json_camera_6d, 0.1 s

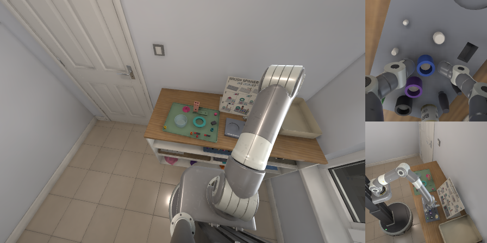R 543 70 935, -1 53 85, -11 -85 52, 33, tips 0 -29 176, 30 119 162, 0 27 178, -30 120 160. Base. Camera 1723, 0 -56 -83
{"arm": {"position": [0.543, 0.070, 0.935], "rotation": [-0.994, 0.088, -0.065, -0.109, -0.845, 0.523], "gripper": 0.033, "thumb": [0.000, -0.029, 0.176], "index": [0.030, 0.119, 0.162], "middle": [0.000, 0.027, 0.178], "ring": [-0.030, 0.120, 0.160]}, "base": [0.000, 0.000, 0.000]}

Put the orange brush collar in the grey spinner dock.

{"arm": {"position": [0.543, 0.068, 0.933], "rotation": [-0.994, 0.088, -0.065, -0.109, -0.845, 0.523], "gripper": 0.034, "thumb": [0.000, -0.030, 0.176], "index": [0.030, 0.124, 0.157], "middle": [0.000, 0.027, 0.178], "ring": [-0.030, 0.124, 0.158]}, "base": [0.000, 0.000, 0.000]}
